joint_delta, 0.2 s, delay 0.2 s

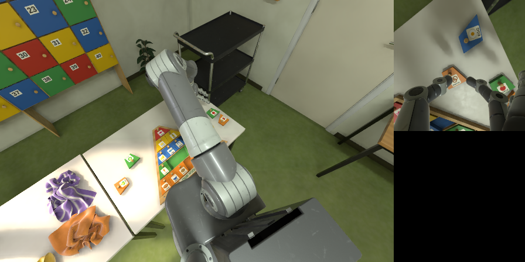R joints -6 66 -34 78 30 53 53, 703 -176 93, 6 -3 -100, -32 -95 1, 31, tips 0 -28 176, 30 125 156, 0 26 178, -30 125 157. Torso joints 842. Base. Camera 1 126 946, 47 -24 -85, -45 -89 0

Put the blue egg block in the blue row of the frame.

R488618369319532644926501t500500500i500500500m500501499r500500500 B500500500
